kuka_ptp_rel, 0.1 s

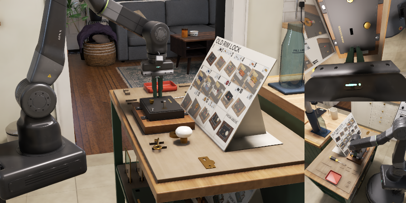R joints 11 25 95 0 60 107, 465 -143 86, 0 0 -100, -89 45 0, 8. Torso joints 365. Base. Camera -429 -1302 542, 57 76 -31, 80 -61 -2

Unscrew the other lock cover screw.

PTP_REL {A1 0.00, A2 -0.01, A3 0.01, A4 0.00, A5 -0.02, A6 -11.97}
GRIP(0.1)
